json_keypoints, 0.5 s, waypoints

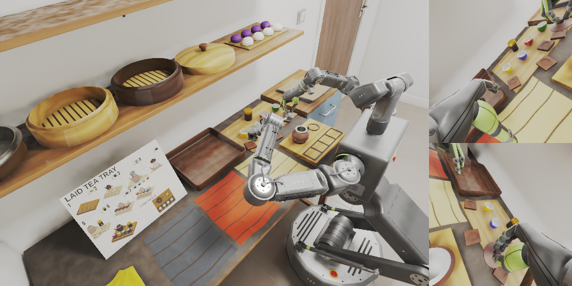R 448 -140 148, 0 1 -100, 88 47 1, 7, tips 16 35 124, 24 55 125, 6 59 125, -10 43 56, -22 42 51. L 421 171 146, 0 0 -100, -94 34 0, 96, tips 15 12 123, 24 -106 124, 7 -106 126, -10 -40 66, -22 -39 59. Base. Camera -74 903 939, 56 -50 -66, -73 -67 -11
{"right": {"points": [447.2, -141.1, 267.6, 436.0, -146.6, 147.5, 459.5, -134.1, 147.7], "thumb": [15.9, 35.0, 124.1], "index": [24.2, 54.7, 124.7], "middle": [6.3, 58.6, 125.5], "ring": [-10.1, 43.2, 55.8], "little": [-21.8, 41.5, 50.9]}, "left": {"points": [421.0, 170.0, 265.7, 366.0, 190.3, 146.0, 475.1, 150.8, 145.4], "thumb": [15.0, 12.4, 123.0], "index": [23.6, -105.8, 124.1], "middle": [6.7, -106.4, 125.6], "ring": [-10.0, -40.3, 65.6], "little": [-21.6, -39.1, 59.0]}, "base": [0.0, 0.0, 0.000]}

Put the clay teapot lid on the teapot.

{"right": {"points": [366.0, -96.7, 269.4, 357.0, -102.2, 149.5, 373.6, -91.1, 149.4], "thumb": [15.8, 48.8, 119.2], "index": [22.8, 50.6, 123.3], "middle": [5.8, 49.4, 121.4], "ring": [-10.2, 43.5, 55.6], "little": [-21.4, 41.3, 51.4]}, "left": {"points": [421.0, 170.2, 265.6, 366.1, 190.5, 145.8, 475.3, 151.2, 145.4], "thumb": [15.0, 12.3, 123.1], "index": [23.6, -105.9, 124.8], "middle": [6.8, -106.4, 125.6], "ring": [-10.1, -40.6, 64.9], "little": [-21.4, -39.2, 59.1]}}
